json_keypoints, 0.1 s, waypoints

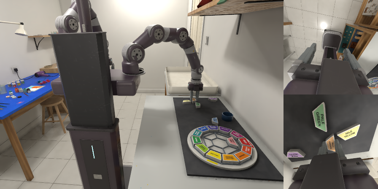R 289 -583 850, 0 1 -100, -1 100 1, 28. L 344 71 1022, 0 0 -100, 0 -100 0, 94. Base. Camera -817 -339 1342, 92 11 -38, 11 -99 -4
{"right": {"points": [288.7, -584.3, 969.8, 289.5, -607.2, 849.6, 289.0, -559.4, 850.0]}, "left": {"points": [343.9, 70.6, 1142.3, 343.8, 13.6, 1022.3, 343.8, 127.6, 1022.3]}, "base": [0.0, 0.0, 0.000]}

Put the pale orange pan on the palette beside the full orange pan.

{"right": {"points": [288.6, -583.8, 979.9, 289.5, -602.7, 859.7, 289.1, -562.7, 860.1]}, "left": {"points": [343.4, 70.7, 1142.4, 343.5, 13.6, 1022.5, 343.5, 127.6, 1022.4]}, "base": [-0.2, 0.0, 0.000]}
